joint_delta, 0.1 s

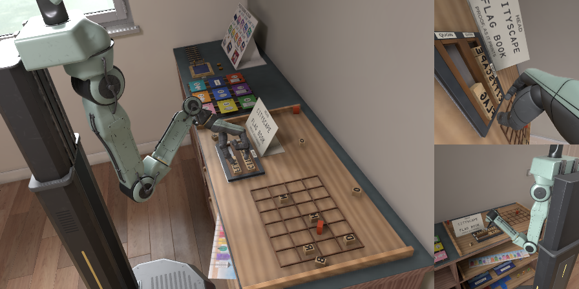R joints -35 -3 129 -44 -98 -1, 473 84 919, 7 -57 -82, 99 13 -1, 21, tips 19 28 149, 20 84 150, 8 53 85, -13 48 77. Torso joints 644. Base. Camera 280 -1024 1802, 9 81 -58, 98 -19 -12

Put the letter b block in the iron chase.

R599482540579540442501t500500500i500500500m500500504r500500502 B500500500
